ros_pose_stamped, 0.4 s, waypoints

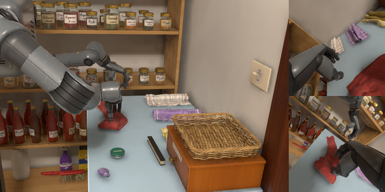R 422 88 66, 5 24 -97, 14 96 24, 38, tips 17 19 124, 26 74 125, 6 73 124, -15 74 121. L 477 321 112, 9 0 -100, -98 -16 -8, 41, tips 17 -18 123, 26 -75 124, 6 -76 125, -15 -76 121. Base. Camera 342 -1144 630, 17 92 -36, 99 -16 4
right_pose: {position: {x: 0.4224, y: 0.0880, z: 0.0659}, orientation: {x: 0.074, y: 0.990, z: 0.121, w: 0.017}}
right_gripper: {position: 0.0375}
right_thumb: {thumb_x: 0.0168, thumb_y: 0.0195, thumb_z: 0.1236}
right_index: {index_x: 0.0260, index_y: 0.0736, index_z: 0.1247}
right_middle: {middle_x: 0.0056, middle_y: 0.0735, middle_z: 0.1245}
right_ring: {ring_x: -0.0150, ring_y: 0.0739, ring_z: 0.1209}
left_pose: {position: {x: 0.4767, y: 0.3207, z: 0.1117}, orientation: {x: -0.761, y: 0.647, z: -0.032, w: 0.028}}
left_gripper: {position: 0.0415}
left_thumb: {thumb_x: 0.0170, thumb_y: -0.0175, thumb_z: 0.1232}
left_index: {index_x: 0.0261, index_y: -0.0752, index_z: 0.1243}
left_middle: {middle_x: 0.0056, middle_y: -0.0758, middle_z: 0.1245}
left_ring: {ring_x: -0.0151, ring_y: -0.0756, ring_z: 0.1213}
base: {forward: 0.0000, left: 0.0000, turn_left: 0.000}

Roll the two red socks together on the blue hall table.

right_pose: {position: {x: 0.4149, y: 0.0711, z: 0.0610}, orientation: {x: 0.118, y: 0.989, z: 0.088, w: 0.016}}
right_gripper: {position: 0.0338}
right_thumb: {thumb_x: 0.0168, thumb_y: 0.0220, thumb_z: 0.1236}
right_index: {index_x: 0.0259, index_y: 0.0717, index_z: 0.1247}
right_middle: {middle_x: 0.0056, middle_y: 0.0730, middle_z: 0.1245}
right_ring: {ring_x: -0.0150, ring_y: 0.0728, ring_z: 0.1209}
left_pose: {position: {x: 0.4467, y: 0.3188, z: 0.0966}, orientation: {x: -0.731, y: 0.682, z: -0.025, w: 0.022}}
left_gripper: {position: 0.0299}
left_thumb: {thumb_x: 0.0170, thumb_y: -0.0241, thumb_z: 0.1233}
left_index: {index_x: 0.0260, index_y: -0.0698, index_z: 0.1243}
left_middle: {middle_x: 0.0056, middle_y: -0.0690, middle_z: 0.1245}
left_ring: {ring_x: -0.0140, ring_y: -0.0677, ring_z: 0.1213}
base: {forward: 0.0001, left: 0.0000, turn_left: 0.000}
